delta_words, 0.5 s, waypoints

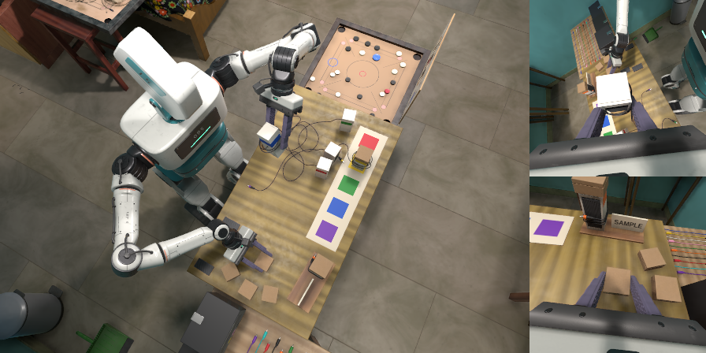R -99 1387 129, 54 77 -34, -53 0 -85, 56. L -34 1027 466, -12 83 -55, -73 30 61, 51. Base. Camera 1416, -7 95 32, 100 7 0

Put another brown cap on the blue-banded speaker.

R left 23 up 101 away 17 tipnear 2 ccw 11 tipright 1 close 2 L up 1 tipaway 0 close 10 B500500500
